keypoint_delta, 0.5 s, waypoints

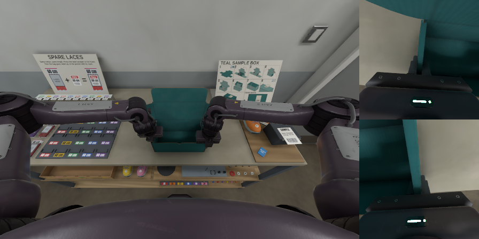R 135 601 286, 0 100 -1, 100 0 1, 9. L -136 574 333, 0 95 31, 100 0 1, 9. Base. Head 0 52. Camera 1495, 0 79 62, 100 0 0

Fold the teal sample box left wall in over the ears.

R503506499506499498497499499 L501525502504501499495501499 B500500500
